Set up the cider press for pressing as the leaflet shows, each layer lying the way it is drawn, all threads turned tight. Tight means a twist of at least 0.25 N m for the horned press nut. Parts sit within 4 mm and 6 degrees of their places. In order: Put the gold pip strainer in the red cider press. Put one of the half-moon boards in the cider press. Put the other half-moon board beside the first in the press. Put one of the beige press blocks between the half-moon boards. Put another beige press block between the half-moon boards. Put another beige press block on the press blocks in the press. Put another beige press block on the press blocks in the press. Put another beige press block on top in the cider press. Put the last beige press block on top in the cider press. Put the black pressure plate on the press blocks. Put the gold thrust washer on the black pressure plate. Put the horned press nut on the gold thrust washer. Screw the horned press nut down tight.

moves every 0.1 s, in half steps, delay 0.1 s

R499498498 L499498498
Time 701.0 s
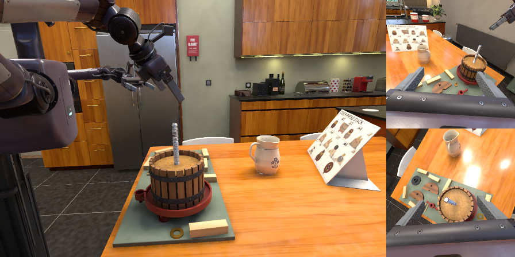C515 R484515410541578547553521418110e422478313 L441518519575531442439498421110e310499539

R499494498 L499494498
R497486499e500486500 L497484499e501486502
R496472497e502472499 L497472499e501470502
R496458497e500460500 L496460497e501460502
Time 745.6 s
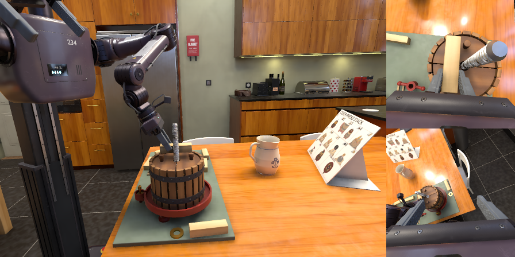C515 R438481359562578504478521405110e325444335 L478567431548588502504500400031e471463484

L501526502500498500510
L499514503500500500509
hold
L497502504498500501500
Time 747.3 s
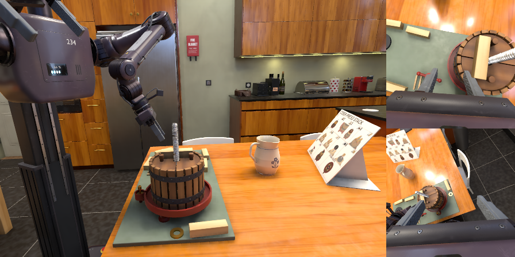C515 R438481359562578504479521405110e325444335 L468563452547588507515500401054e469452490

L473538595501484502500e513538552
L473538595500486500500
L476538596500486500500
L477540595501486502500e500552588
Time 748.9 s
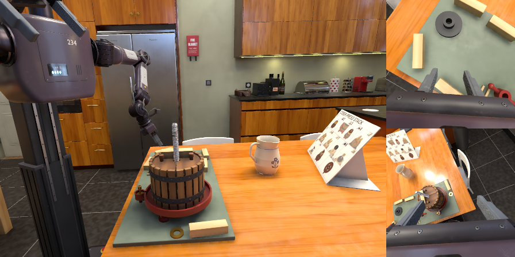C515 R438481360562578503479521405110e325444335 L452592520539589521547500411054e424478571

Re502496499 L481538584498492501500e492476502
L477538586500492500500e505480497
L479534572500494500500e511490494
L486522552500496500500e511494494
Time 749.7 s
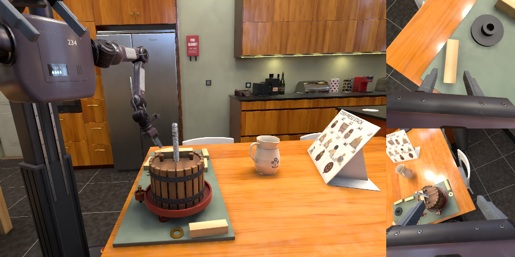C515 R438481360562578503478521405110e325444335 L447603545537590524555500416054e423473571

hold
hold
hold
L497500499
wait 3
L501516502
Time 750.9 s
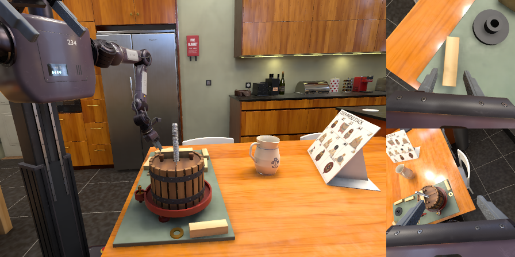C515 R438481359562578503478521405110e325444335 L448610546537590524555500416054e428478569

L502522504
hold
L498502501
hold
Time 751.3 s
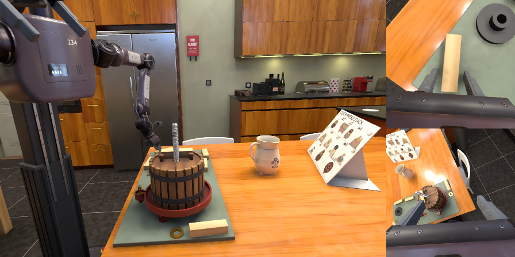C515 R438481360562578503478521405110e325444335 L449615547537590524555500416054e432482567

L499498498500502500460
L499498498500502500460
L497498499499500498460
hold
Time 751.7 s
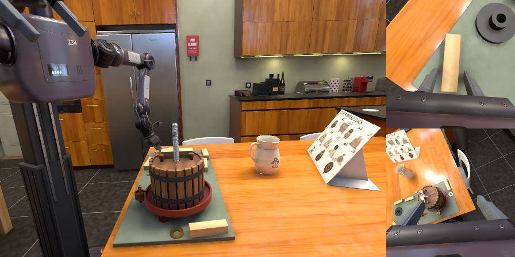C515 R438481360562578503478521405110e325444335 L449615546537590523554500416047e432482567

L497500499500500500460
hold
hold
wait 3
L498474501
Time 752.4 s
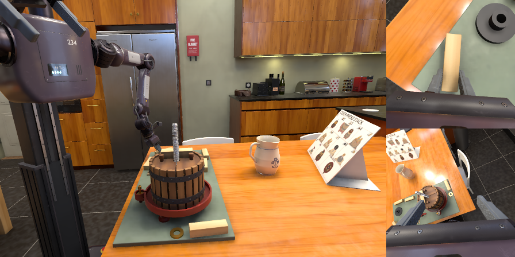C515 R438481359562578503478521405110e325444335 L449615547537590523554500416031e432482567

L501446497
Re500498500 L511424486500502500500e457440518
L519416468500504500500e457440513
L535428446502508499500
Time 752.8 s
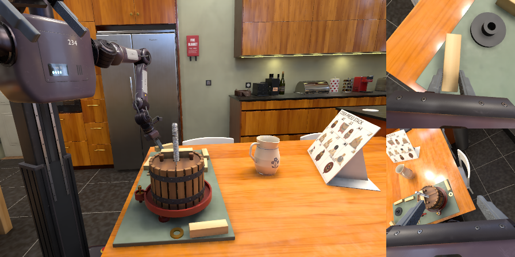C515 R438481360562578503478521405110e325444335 L450605545537590523553499416031e425474570

L553448425501510497500
L558458416499510498500
L558460416500512500500
L556462417502512499500
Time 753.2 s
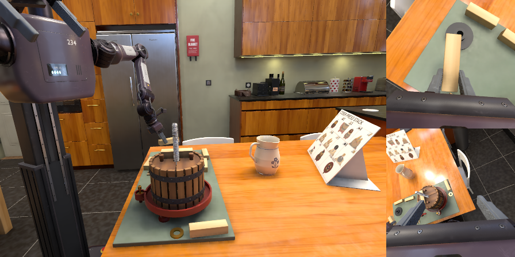C515 R438481359562578503478521405110e325443335 L460592530539590520548499412031e423471571

L556462417502512499500
L554460418502512499500
L555460420502510499500
L557460419502510499500
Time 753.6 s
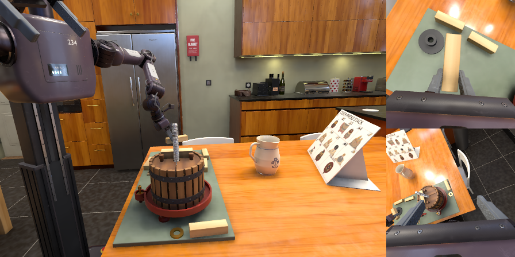C515 R438481360562578503478521405110e325444335 L473584511541590517539499408031e435480566

L556460417502512499500e577530440
L553460416502512499500e575518436
L553460416501512497500
L552462414499512498500e561502430
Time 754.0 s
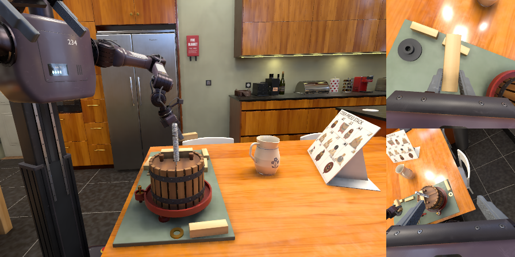C515 R438481359562578503478521405110e325444335 L485575492543589514531500405031e451487553

L550462413500510500500e562486425
L546460411500510500500e560466417
L543460410500512500500e552452414
L540460407499512498500e545442413
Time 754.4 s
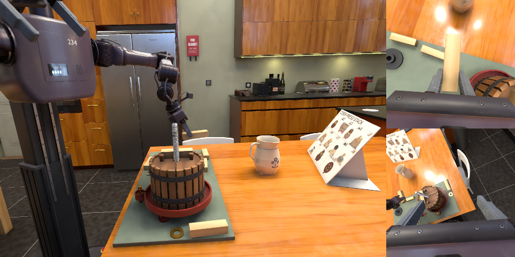C515 R438481359562578503478521405110e325444335 L497567472544589510523500403031e464484536

L534460406499512498500e538442408
L529462404500510500500e526436403
L522464403500510500500e516436401
L514462401500510500500e507446401
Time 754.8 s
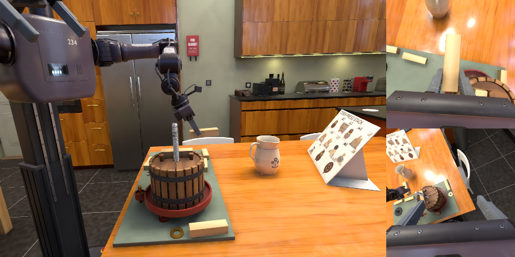C515 R438481359562578503478521405110e325444335 L505559451545589506514500401031e472470515

L502466400499508503500e500458401
L484472400499506503500e493468404
L469476401499506503500e488478407
L452482408499506503500e481478406
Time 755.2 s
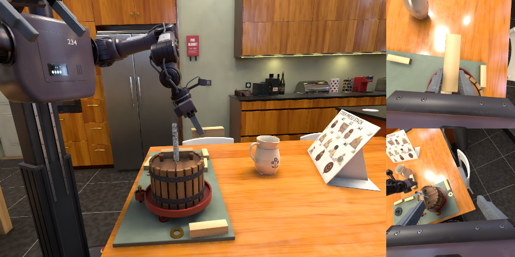C515 R438481359562578503478521405110e325444335 L506552428544590503508500400031e472460494

L439492417497504504500e478486414
L428512431499504503500e479504425
L421530451e477506431
L427550490499502498500e486510455
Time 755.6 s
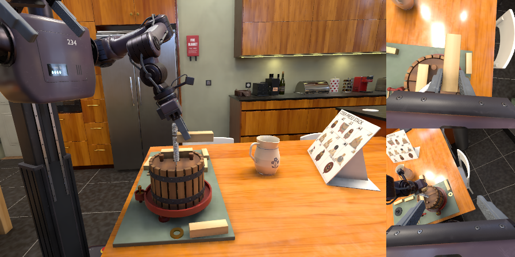C515 R438481359562578503478521405110e325444335 L493551409542591502505500400031e467457475

L441560521498502496500e499520485
L459552535
L475536531499500498500
L489518517
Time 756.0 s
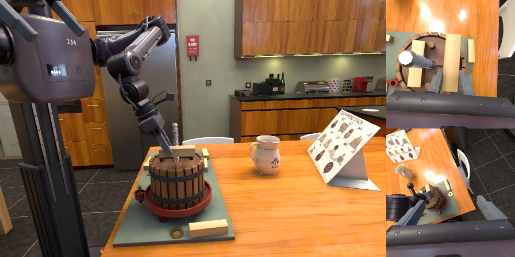C515 R438481359562578504478521405110e325444335 L480563411543590501504499400031e466460470

hold
hold
hold
hold
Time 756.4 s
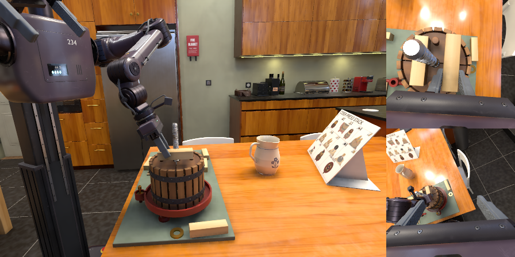C515 R438481359562578504478521405110e325444335 L478565412544590501504499400031e466462470

hold
L501498506
L502498508
hold
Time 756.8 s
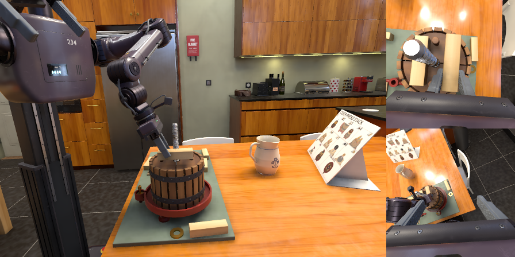C515 R438481359562578504478521405110e325444335 L478565413544590501504499400031e467462470

hold
hold
L497512506
L496526509
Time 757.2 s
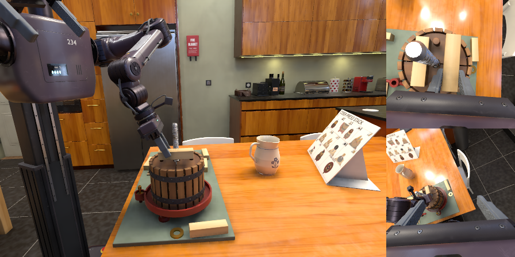C515 R438481359562578504478521405110e325444335 L479565413544590501504499400031e467462471

L496528509
L498522505500500500510
L499512503500500500509
hold
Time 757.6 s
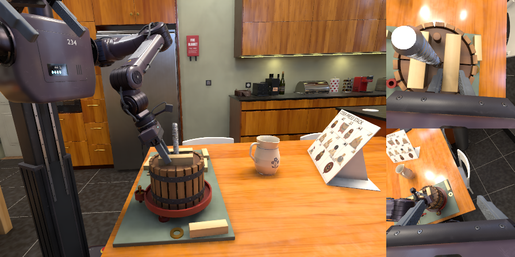C515 R438481359562578504478521405110e325444335 L478571414544590501504500400031e467465470

L497500504
hold
hold
hold
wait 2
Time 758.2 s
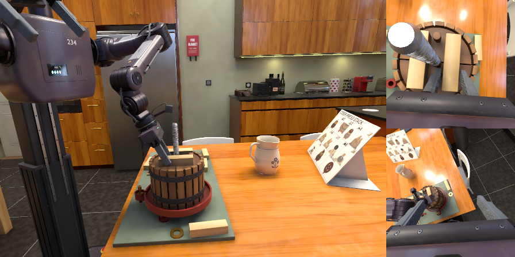C515 R438481359562578504478521405110e325444335 L478572414544590501504499400040e467466470

hold
hold
L498498501
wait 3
L492476502
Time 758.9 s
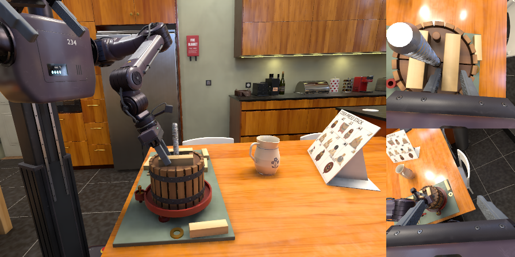C515 R438481359562578504478521405110e325444335 L478571414544590501504499400040e467466470

L485452506500500500514
L483436520500510500500
L489432540502520499500e506448551
L495438556500528500500e507446575
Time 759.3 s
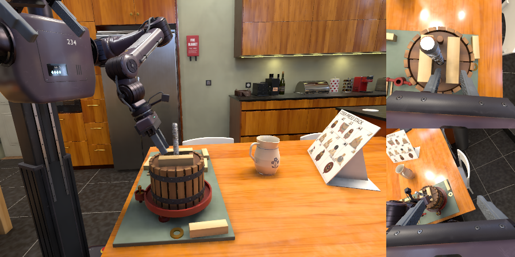C515 R438481359562578504478522405110e325444335 L476561416544590499498500400044e467460473

L501454567500532500500
L505470570499534498500
L508484568500536500500
L512500570500536500500
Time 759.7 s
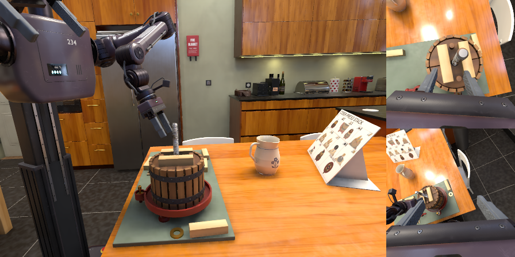C515 R438481359562578504479521405110e325444335 L476552430543589488474500404054e469450494

L514514570499536498500e492528628
L514528571499536498500e484564639
L518540574500536500500e467588650
L522552577500536500500e447596645
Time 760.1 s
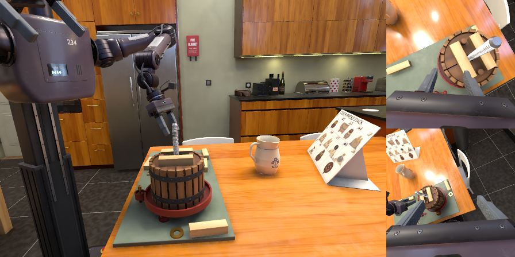C515 R438481359562578504479522405110e325444335 L480556445538589477448500414054e468457523

L526556577499536498500e432580625
L528558576499536498500e427556599
L530558575499536498500e434536573
L531556572499536498500e445524551
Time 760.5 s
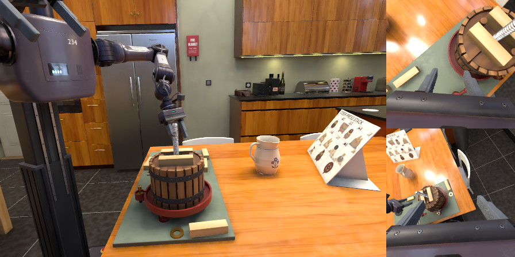C515 R438481360562578504479521405110e325444335 L486569462531589467427500431054e454474550

L532554571499536498500e458520536
L535554572499536498500
L536554574500536500500
L538552573500536500500
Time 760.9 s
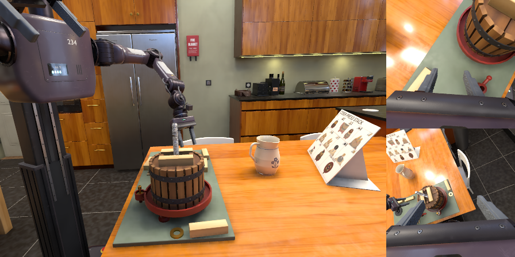C515 R438481359562578504478521405110e325444335 L494582478521589459412500453054e445478559

L538552573499536498500
L539550570499536498500
L539550570500536500500
L536548569500534500500
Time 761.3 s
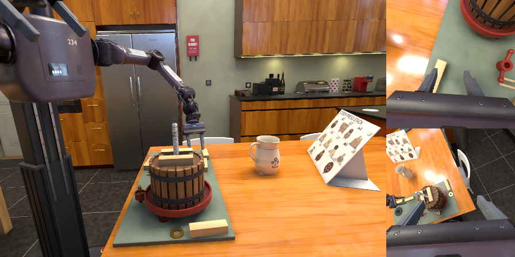C515 R438481360562578503478521405110e325444335 L504593494509588454402500480054e448480557

L536542565499532498500
L528532549499524498500
L517522532500516500500
L507510517
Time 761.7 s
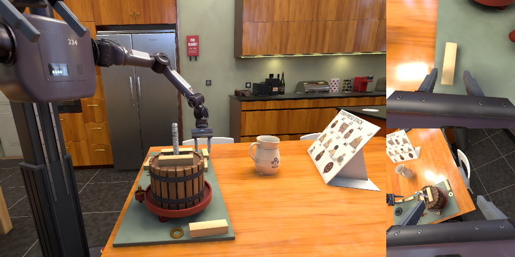C515 R438481360562578503478521405110e325444335 L511602506499588452400500501054e455485549

hold
hold
hold
hold
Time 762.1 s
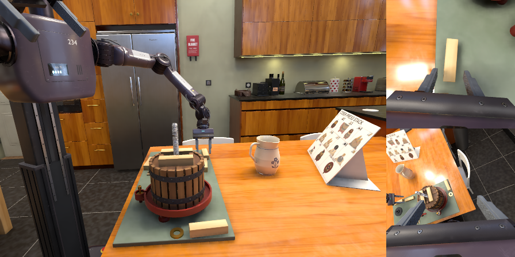C515 R438481360562578503478521405110e325444335 L512603507498588453400500503054e457486547

hold
hold
L498498496
hold
L497498499
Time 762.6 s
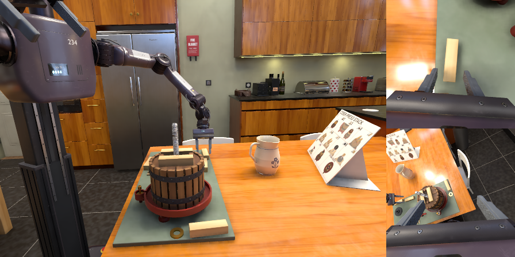C515 R438481360562578503478521405110e325444335 L512603507499588453400500503054e457486547

hold
hold
L497518495
L497536490500502500500
L498540488
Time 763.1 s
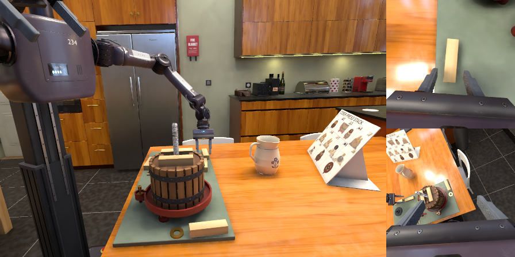C515 R438481360562578503478521405110e325444335 L512605507499588453400500503054e457487546

L498536488499500498500
L497530490
L497522495
L498510496
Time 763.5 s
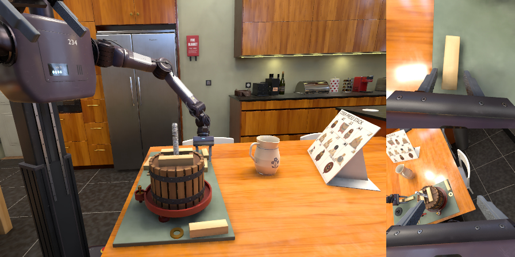C515 R438481359562578503478521405110e325444335 L512614504498588452400500503054e459493541

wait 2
L498498501500500500460
L498498501500500500460
L497498499500500500460
hold
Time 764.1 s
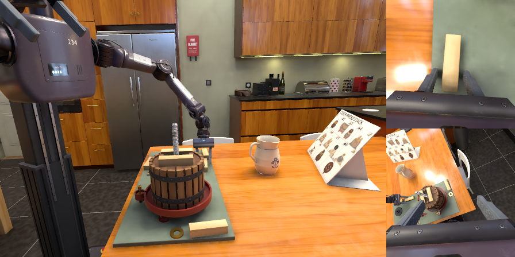C515 R438481360562578503478521405110e325444335 L512615504498588452400500503054e459494540

hold
L498498501500500500460
L498498501500500500468
hold
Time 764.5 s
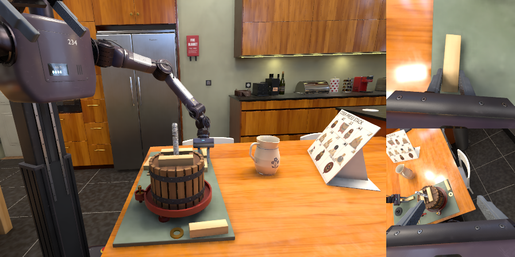C515 R438481360562578503478521405110e325444335 L512615504498588452400500503031e459494540

L497494499
L497472499
L499446498
L496420488
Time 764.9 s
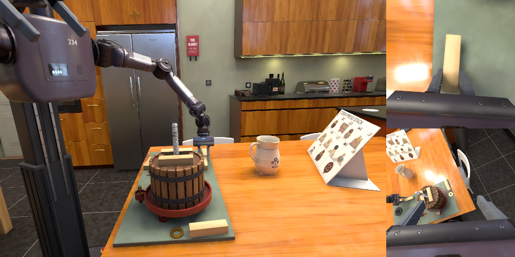C515 R438481360562578503478521405110e325444335 L512611504499588452400500503031e459493541

L496406475
L496406453500500500500
L495414430
L496422419
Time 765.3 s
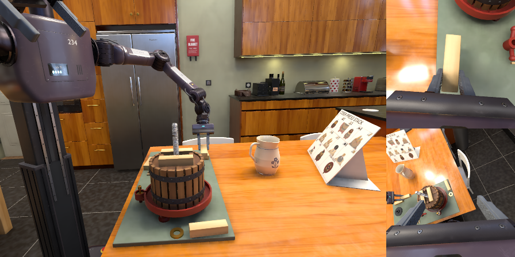C515 R438481360562578503478521405110e325444335 L511592497499588453400501503031e456482549

L495428417500498500500
L492434414
L487436414500498500500
L485438411498496501500
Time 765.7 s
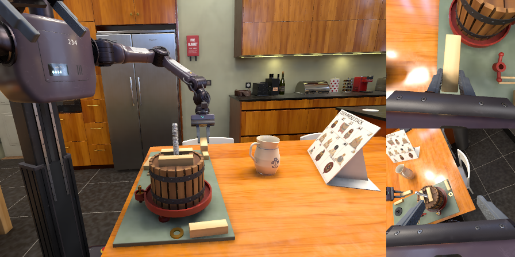C515 R438481359562578503478521405110e325444335 L510577478500588453400501502031e456477549

L484442409
L479448407500498500500
L475452405500498500500
L466460405500498500500
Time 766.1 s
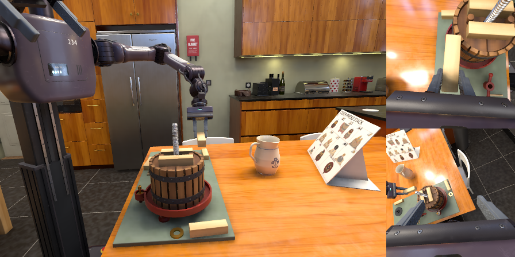C515 R438481359562578503478521405110e325444335 L506565458501588453400500499031e459474544

L460466406498496501500e527488457
L457476409e528490449
L457484417499498498500e526496450
L461490434e521496458
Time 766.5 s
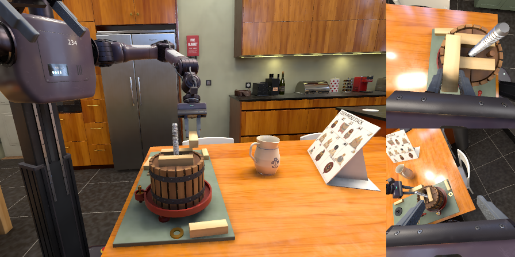C515 R438481359562578503478521405110e325444335 L498559437501588453400500497031e465472535

L472494458e514500470
L484496481
L494498497
hold
